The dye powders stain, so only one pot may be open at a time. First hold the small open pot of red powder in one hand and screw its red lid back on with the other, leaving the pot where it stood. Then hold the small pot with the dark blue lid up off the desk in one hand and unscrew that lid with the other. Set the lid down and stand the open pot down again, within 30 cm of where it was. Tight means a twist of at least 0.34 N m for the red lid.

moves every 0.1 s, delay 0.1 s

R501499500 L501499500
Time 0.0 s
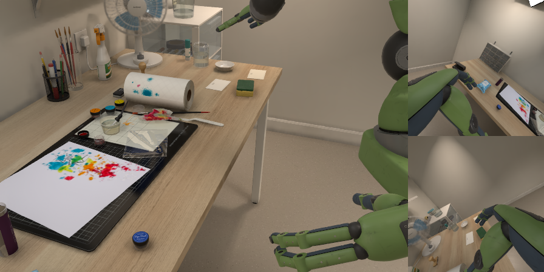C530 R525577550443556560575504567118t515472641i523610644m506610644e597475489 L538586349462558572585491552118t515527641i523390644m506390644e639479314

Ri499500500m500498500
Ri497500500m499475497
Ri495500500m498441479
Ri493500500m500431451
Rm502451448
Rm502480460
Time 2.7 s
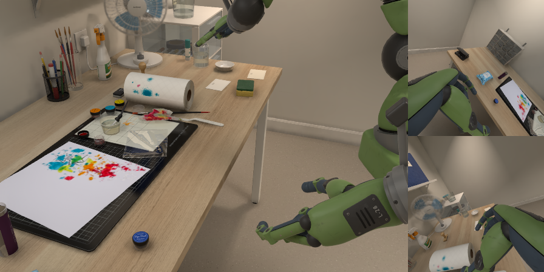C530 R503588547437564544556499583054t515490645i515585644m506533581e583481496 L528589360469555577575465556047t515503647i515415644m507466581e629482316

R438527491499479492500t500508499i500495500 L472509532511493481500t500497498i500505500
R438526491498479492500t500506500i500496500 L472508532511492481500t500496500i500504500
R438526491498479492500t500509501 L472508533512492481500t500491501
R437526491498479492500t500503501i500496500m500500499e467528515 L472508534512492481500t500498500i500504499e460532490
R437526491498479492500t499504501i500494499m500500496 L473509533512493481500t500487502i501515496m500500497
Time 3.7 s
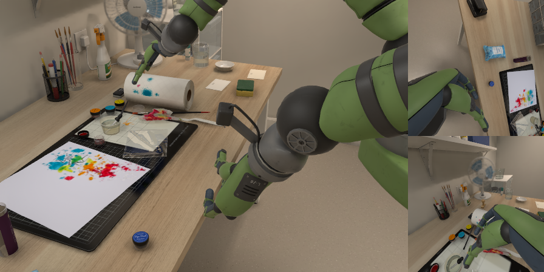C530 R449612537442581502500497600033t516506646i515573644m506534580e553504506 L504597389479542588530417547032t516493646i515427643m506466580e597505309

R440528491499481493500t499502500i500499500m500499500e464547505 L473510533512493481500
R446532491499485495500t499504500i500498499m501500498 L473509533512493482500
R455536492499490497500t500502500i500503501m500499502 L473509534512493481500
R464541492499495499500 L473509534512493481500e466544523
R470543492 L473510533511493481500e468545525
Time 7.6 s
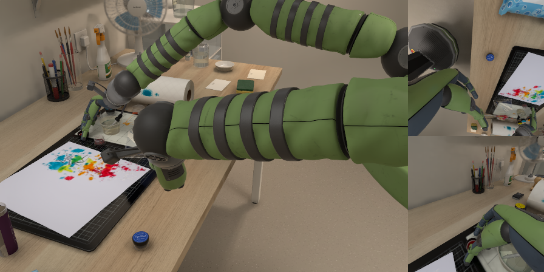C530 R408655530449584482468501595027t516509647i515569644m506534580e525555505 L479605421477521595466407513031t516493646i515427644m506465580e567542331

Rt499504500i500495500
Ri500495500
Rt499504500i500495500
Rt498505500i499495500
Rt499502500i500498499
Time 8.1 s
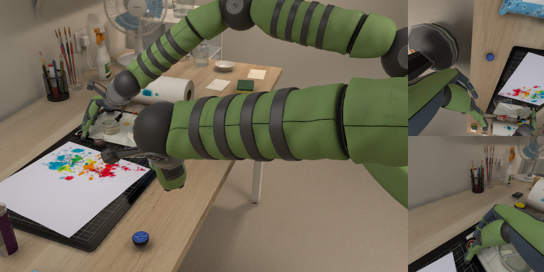C530 R408655530449584482469502595022t517512646i516563644m506535580e525555505 L479605420477521595466407513031t516493646i515427644m506465580e567542331

R501499499t499506501i500495498m500499498
Rt499510501i501492497m500500496
Rt499509501i501493498
Rt499505500i501497499m501500496
Rt499503500i500497499m501500496
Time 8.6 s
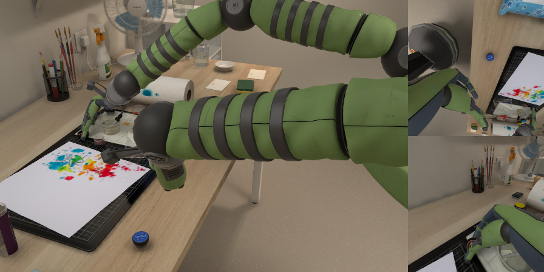C530 R408655529449584481469502595020t516514647i515561643m506535578e524555505 L479605420477521595466407513031t516493646i515427644m506465580e567542331

R502497499
R502493499m500500496
R501486498m500500496
R501478497
R501473496
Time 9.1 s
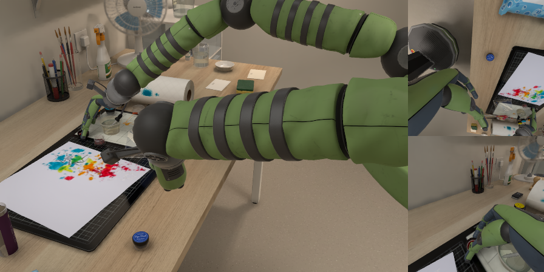C530 R408654529449584481469502595020t516514646i515562643m506536575e525554505 L478605421477521595466407513031t516493646i515427644m506465580e567542331

R501471496m500499498
R501474496
R501479497
R501487497
R501492499
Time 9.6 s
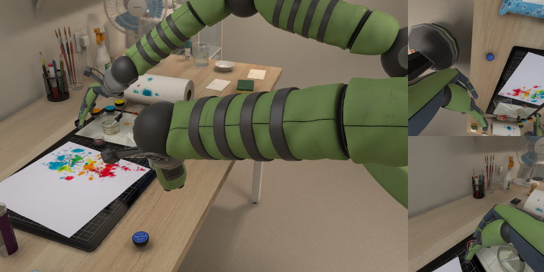C530 R407643528449584482469502595020t516513646i515562643m506535573e526546505 L479605420477521595466407513031t516493646i515427644m506465580e567542331

hold
hold
hold
R506497495498499501500
R511495490495498503500
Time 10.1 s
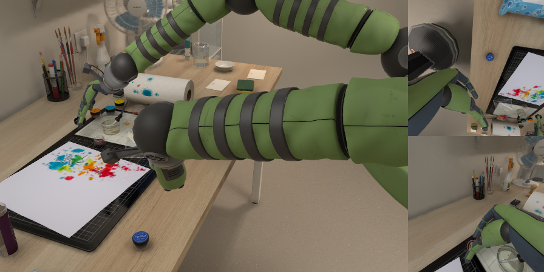C530 R407642528449584481469502595020t516514646i515562643m506535573e527545505 L478605421477521595466407513031t516493646i515427644m506465580e567542331

R520491482489497506500
R527489475484496508500e523475522
R532487470481495509500e529478532
R535488468480494508500t499504501i500495499m501500497e535487542
R535488466479494509500t499506501e540498549
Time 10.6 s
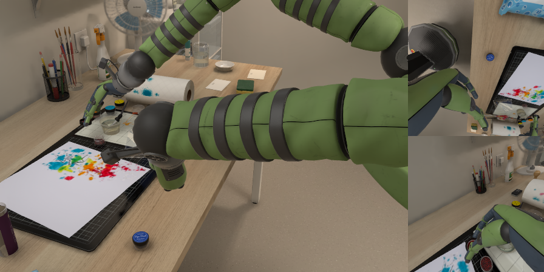C530 R416638518443574465464516592020t516513646i515562643m506535573e533537511 L479605421477521595466407513031t516493646i515427644m506465580e567542331

R536487465478493509500t499507501i501494498m501500496e544509554
R536487464477493510500t499508501i501493498e547521556
R536486464477493510500i501492497m500500496
R535486464477494511500
R535485464477494511500t499509500i501491497m500501496
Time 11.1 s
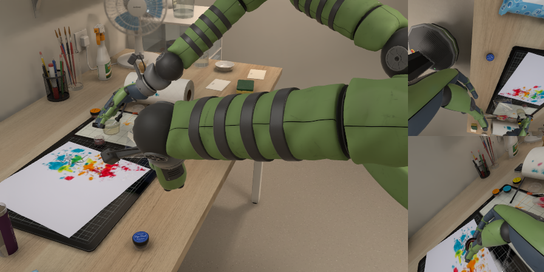C530 R430633502439551440452537580019t516514647i515561643m507536570e551540533 L479605420477521595466407513031t516493646i515427644m506465580e567542331

R534486465478494511500i501492498m500501496 L502499499
R533486466479494510500
R532487466479494510500 L501500501501499500500
R533487464478494510500 L500501505501499501500
R534488463477494511500 L499503511502499501500
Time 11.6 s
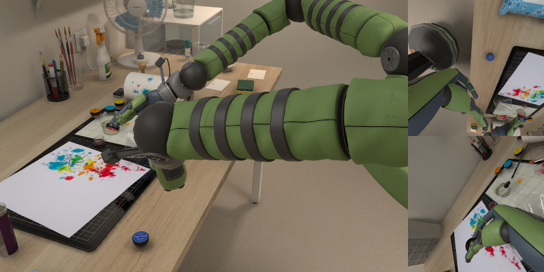C530 R443626486439521423440551562019t516515646i516561643m506537567e570561549 L479605421477521595466407512031t516493646i515427644m506465580e567542331

R534488463477494511500 L498505517503500502500
R534488462477494511500 L497506520503500502500
R534488462478494511500 L496507521503500503500
R533488462478494510500 L496507521503499503500
R532488463479494510500 L496507521503499503500
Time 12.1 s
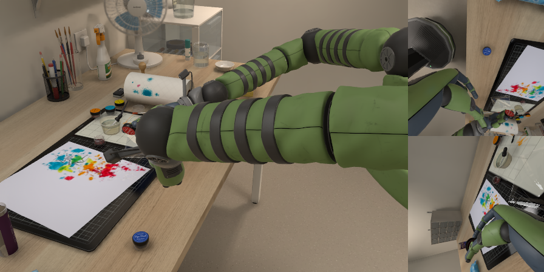C530 R458619470445486417428558538019t516515646i516561643m506537567e587593552 L477608428476517596468406509031t516493646i515427644m506465580e566546335

R531489463479494510500t500507501i500493498 L497507522503499502500
R530489464480494510500t501504501i500496499 L497507521503499502500
R525491470483495508500t501503500i500497499m501499501 L498505516503499502500
R518492478488497506500m501498502 L499503511
R511495488493498503500t499503500m500498503
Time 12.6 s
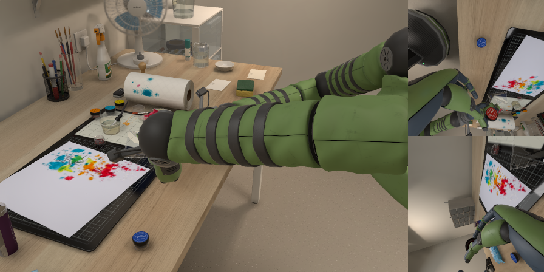C530 R470614456455457422418555516020t517514647i515562644m507536568e599623542 L475611436475512596471404504031t516493646i515427644m506466580e564551340

R506497494 L501500503
hold
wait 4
R501499499
Rm500499502
hold
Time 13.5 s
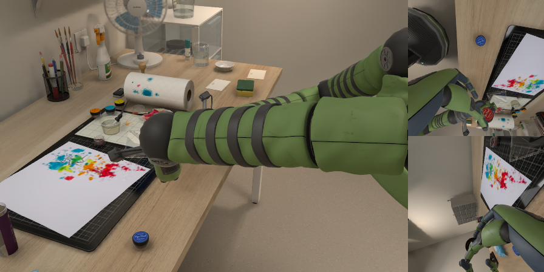C530 R472613454457453423417555513020t516514646i515562643m506535569e601628538 L475611438474512596471404504031t516493646i515427644m506466580e564551341

hold
L500499502
L498499506501501501500
L496501514501501502500
L494501519501501502500
L494501521501501502500
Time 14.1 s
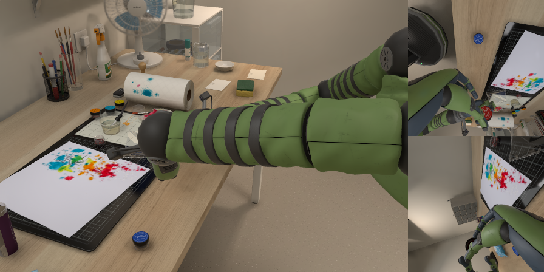C530 R472613454457453423417555513020t516514646i515562643m506535570e601628538 L474611440475511596473404503031t516493646i515427644m506466580e563553343

L495501520
L497500517
L499500514500500501500
L501499510
L501500507t499497500i500502500
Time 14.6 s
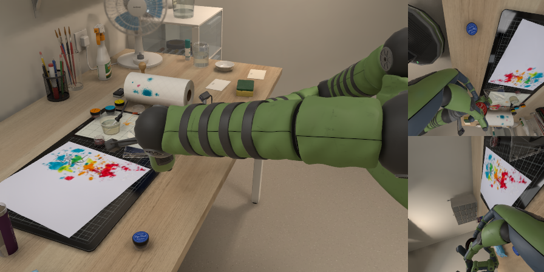C530 R472613454457453423417555513020t516514646i515562643m506535570e601628538 L472612448476510597474403503031t516493646i515427644m506466580e562557352

Lt499495500i500504500
Li500504500
Lt499495500i500504500
L502498500t499495500i500504500
Lt499500500i500504500
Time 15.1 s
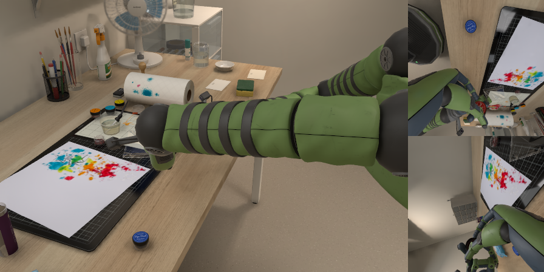C530 R472613454457453423417555513020t516514646i515562643m506535570e601628538 L472612450476510597474403503025t516488646i515432644m506465580e562557354

Li500504500
Li499504500
Li500504500
Li500499500
Lt499495501i501503499m500501499
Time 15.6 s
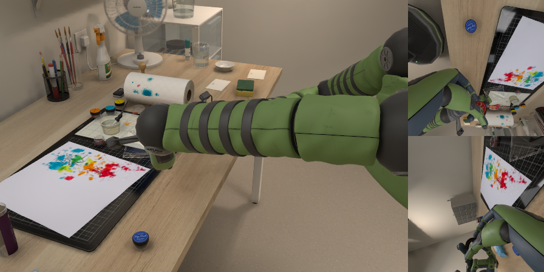C530 R472613454457453423417555513020t516514646i515562643m506535570e601628538 L472612450476510597474403503023t516490646i515436644m506466581e562557353

Lt499491501i501507498m500500496
Lt499488501i501510497
Lm501500496
Lt499489501i500510497m501500496
R501499499t499502500i500498500 Lt499491501i500508498
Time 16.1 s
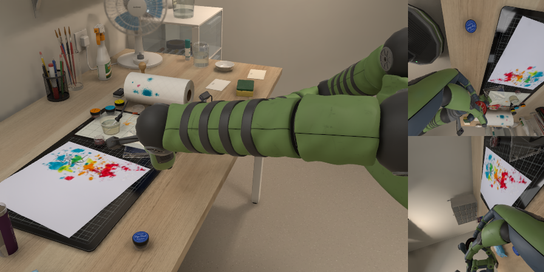C530 R472613454457453423417555513020t516514646i515562643m506535570e601628538 L472612450476510597474403503020t516486647i516438643m506465578e562557353

Rt499500500i500500501m500500501 Lt499492501m500500496
Rt500499500i500501500m500500501 Li501507498m500500496
Rt500498500i500502500m500500501 Lt499493500m500500496
Rt500497500i500502499m500500499 Lm500500496
Rt500497500i500503500m500500499 Lt499494500
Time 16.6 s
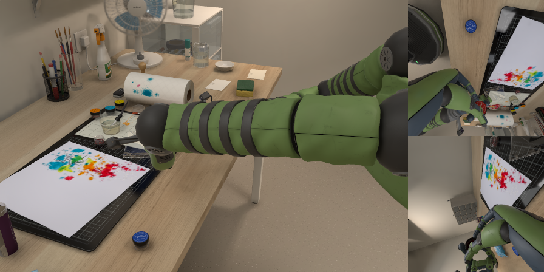C530 R471613454457453423417555513022t517512646i515564644m506535571e601628538 L472612450476510597474403503020t516486647i515438643m506464575e562557353

Rt499496500i500507500m500500503 Lm501500496
Rm500501505 Lt500494501i500507498m501500496
Rt498500500m500501505
Rt499502500m500501504 Li500506498m500500496
R502499502
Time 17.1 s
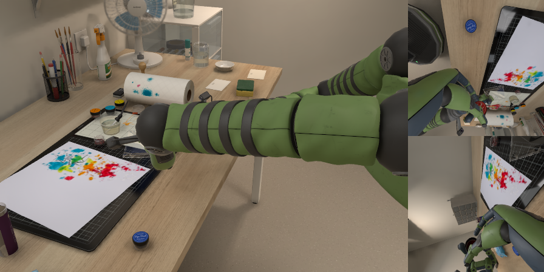C530 R471613454457453423417555513030t515508646i515571644m506536574e601628538 L472612450476510597474403503020t516487647i515438643m507464571e562557353

R503500505m501500503
R505503513501500500500 L502499498m500500497
R507505521502500500500 L502499495500500501500
R506506528505501499500m500499502 L503499490498501502500
R501505530509501498500 L503500486495502503500e502493492
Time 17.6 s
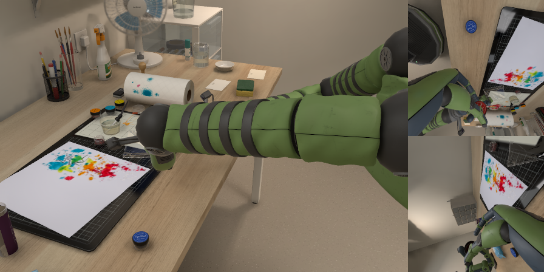C530 R473614459457454422417555514029t516510646i515571644m507536577e603626540 L472612449476510597475403503021t516487647i515438643m506464568e562557353

R494503530515501497500 L502501484490503506500e501489496
R487502530520501496500 L500504485485505508500e502488505
R484502530522501496500 L498505486481506510500
R483501528523501495500 L498507488480507511500
R482500528523502495500 L498506489479507512500
